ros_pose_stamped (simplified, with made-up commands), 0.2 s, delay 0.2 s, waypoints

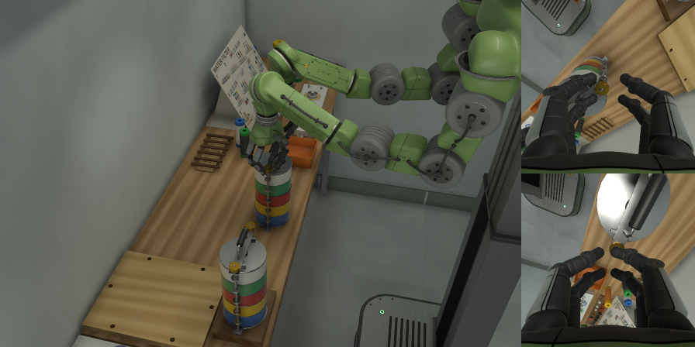R 561 -86 282, 0 0 -100, 92 39 0, 8, tips 18 -13 145, 18 12 145, -18 11 145, -18 -12 145. L 569 84 282, 0 0 -100, 68 73 0, 32, tips 18 24 147, 18 -24 147, -18 -24 147, -18 24 147. Base. Camera 293 1244 1224, 19 -75 -63, -97 -24 -1
right_pose: {position: {x: 0.5613, y: -0.0856, z: 0.2816}, orientation: {x: -0.550, y: -0.835, z: 0.000, w: 0.000}}
right_gripper: {position: 0.0084}
right_thumb: {thumb_x: 0.0182, thumb_y: -0.0128, thumb_z: 0.1455}
right_index: {index_x: 0.0184, index_y: 0.0117, index_z: 0.1453}
right_middle: {middle_x: -0.0184, middle_y: 0.0111, middle_z: 0.1454}
right_ring: {ring_x: -0.0184, ring_y: -0.0119, ring_z: 0.1451}
left_pose: {position: {x: 0.5694, y: 0.0839, z: 0.2818}, orientation: {x: -0.368, y: -0.930, z: -0.001, w: 0.000}}
left_gripper: {position: 0.0324}
left_thumb: {thumb_x: 0.0184, thumb_y: 0.0242, thumb_z: 0.1469}
left_index: {index_x: 0.0184, index_y: -0.0242, index_z: 0.1468}
left_middle: {middle_x: -0.0184, middle_y: -0.0243, middle_z: 0.1471}
left_ring: {ring_x: -0.0184, ring_y: 0.0242, ring_z: 0.1467}
base: {forward: 0.0000, left: 0.0000, turn_left: 0.000}

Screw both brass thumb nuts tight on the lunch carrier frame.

right_pose: {position: {x: 0.5633, y: -0.0853, z: 0.2810}, orientation: {x: -0.141, y: -0.990, z: 0.000, w: 0.001}}
right_gripper: {position: 0.0000}
right_thumb: {thumb_x: 0.0182, thumb_y: -0.0047, thumb_z: 0.1440}
right_index: {index_x: 0.0184, index_y: 0.0001, index_z: 0.1423}
right_middle: {middle_x: -0.0184, middle_y: -0.0002, middle_z: 0.1425}
right_ring: {ring_x: -0.0184, ring_y: -0.0016, ring_z: 0.1422}
left_pose: {position: {x: 0.5674, y: 0.0838, z: 0.2818}, orientation: {x: 0.060, y: -0.998, z: -0.001, w: 0.001}}
left_gripper: {position: 0.0334}
left_thumb: {thumb_x: 0.0184, thumb_y: 0.0246, thumb_z: 0.1469}
left_index: {index_x: 0.0184, index_y: -0.0249, index_z: 0.1468}
left_middle: {middle_x: -0.0184, middle_y: -0.0250, middle_z: 0.1470}
left_ring: {ring_x: -0.0184, ring_y: 0.0250, ring_z: 0.1466}
base: {forward: 0.0000, left: 0.0001, turn_left: 0.000}
